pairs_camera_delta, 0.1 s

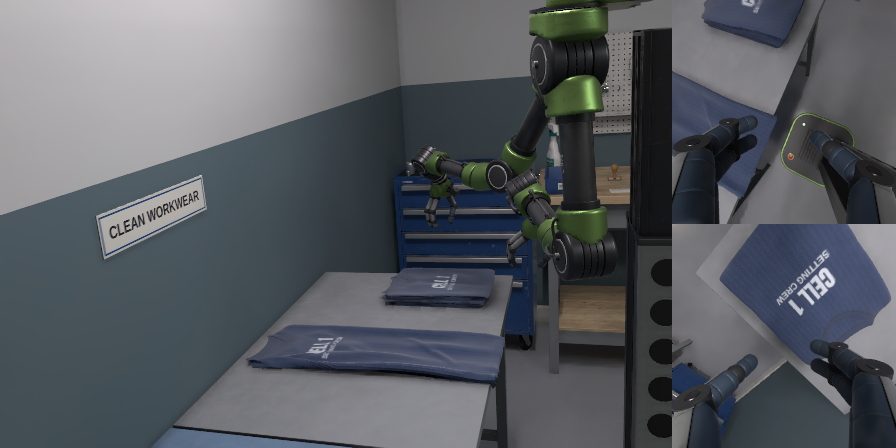R 365 -9 2295, 4 97 24, -82 17 -54, 57, tips 0 -38 145, 12 36 147, -12 36 146. L 508 99 1771, -10 79 60, 99 10 3, 57, tips 0 38 146, 12 -37 146, -12 -37 147. Base. Camera 805, -9 -97 -25

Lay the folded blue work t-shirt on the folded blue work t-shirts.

R: position x=-22 y=+13 z=-12 rotation rx=-1.2 ry=-6.3 rz=-1.1 grip=+1 thumb thumb_x=+0 thumb_y=+0 thumb_z=+0 index index_x=+0 index_y=+0 index_z=+0 middle middle_x=+0 middle_y=+1 middle_z=+0 | L: position x=-20 y=+2 z=-3 rotation rx=+5.8 ry=+3.0 rz=+6.4 grip=+1 thumb thumb_x=+0 thumb_y=+0 thumb_z=+0 index index_x=+0 index_y=+0 index_z=+0 middle middle_x=+0 middle_y=-1 middle_z=+0 | base forward=+0 left=+0 turn_left=+0.0
